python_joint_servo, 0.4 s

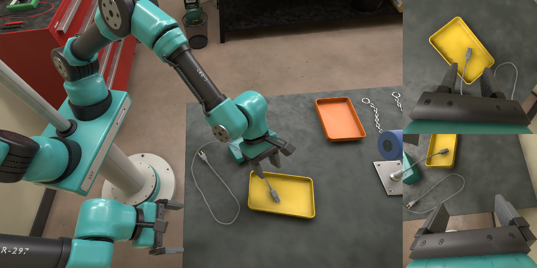R joints 17 23 121 135 12 6, 580 -288 139, 71 18 -68, 26 -96 2, 94. L joints -23 57 75 -7 23 158, 789 -73 121, 41 -43 -80, -72 -69 0, 48. Camera 726 -342 735, -21 48 -85, 97 23 -11
right.servo_j([0.299, 0.398, 2.113, 2.359, 0.215, 0.113])
right.gripper.move(0.094)
left.servo_j([-0.402, 0.993, 1.314, -0.116, 0.395, 2.760])
left.gripper.move(0.048)

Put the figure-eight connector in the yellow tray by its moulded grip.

right.servo_j([0.299, 0.398, 2.113, 2.362, 0.215, 0.110])
left.servo_j([-0.397, 0.901, 1.419, -0.053, 0.321, 2.707])
